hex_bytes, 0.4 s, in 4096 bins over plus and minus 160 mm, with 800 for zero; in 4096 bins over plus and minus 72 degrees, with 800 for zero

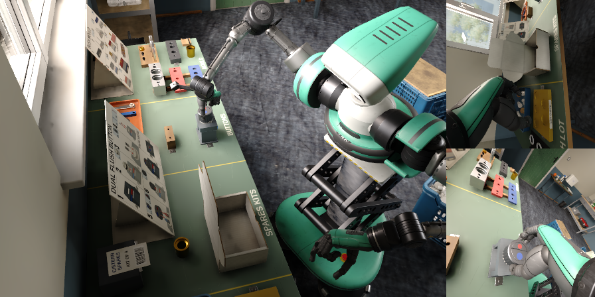R -63 919 1137, -1 100 1, 19 -1 98, 52, tips 16 14 125, 24 81 125, 6 80 125, -10 42 56, -22 42 51. L 260 868 467, -44 81 -40, 79 13 -60, 34, tips 15 -13 125, 15 -81 126, 6 -43 74, -10 -40 66, -21 -39 60. Base. Camera 1047, 0 70 71, 100 0 0

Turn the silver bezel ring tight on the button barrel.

80D8157FD7FB7FE4A661D7FE7A28028008508037FD855804800800800800800800800800800800800800A55800800800800800800800800800800800800800800800800800800
